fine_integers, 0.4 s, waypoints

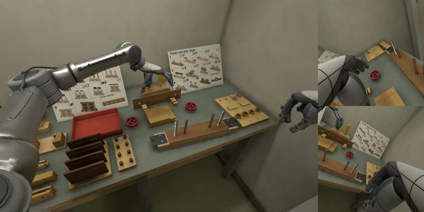R 574 -240 1120, 0 1 -100, 94 35 0, 21, tips 15 32 135, 25 69 136, 6 69 135, -11 44 71. L 737 255 1026, -4 -15 -99, -64 76 -9, 104, tips 7 24 126, 25 -127 126, 6 -126 126, -11 -127 123. Base. Head 20 41. Camera 135 29 1474, 70 26 -66, 34 -94 0
57446,-23967,111957,-17905,-25746,-39,2082,1546,3210,13474,2534,6912,13565,647,6912,13526,-1071,4373,7117,73669,25548,102568,10394,-28670,1888,10370,709,2415,12627,2503,-12662,12627,632,-12640,12641,-1149,-12708,12282,0,0,0,3498,7186

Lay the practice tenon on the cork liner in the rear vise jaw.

57445,-23973,111955,-17905,-25746,-37,2073,1554,3157,13447,2518,6960,13552,645,6908,13524,-1073,4372,7125,72895,25893,87139,10502,-28667,1888,10370,726,2400,12637,2499,-12698,12625,634,-12623,12646,-1152,-12705,12288,5,2,-3,3469,7191
